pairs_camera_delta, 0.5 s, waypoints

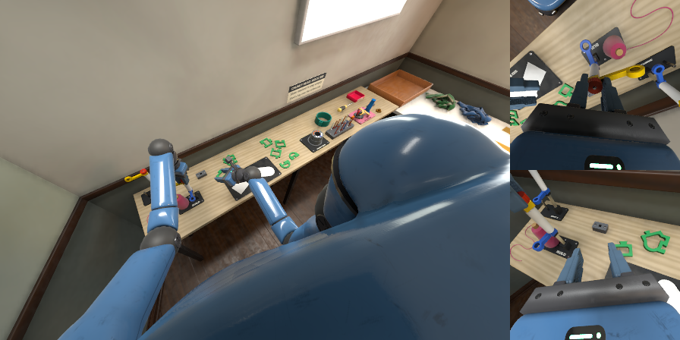R -176 27 871, -74 2 68, 44 -74 50, 47. L -336 50 792, 0 56 83, -99 -13 9, 27. Base. Camera 895, 0 -56 -83

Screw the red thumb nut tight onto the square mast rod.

R: position x=+0 y=+0 z=+0 | L: position x=-1 y=+1 z=+0 rotation rx=-0.5 ry=+35.3 rz=+53.1 grip=-27 | base forward=+0 left=+0 turn_left=+0.0
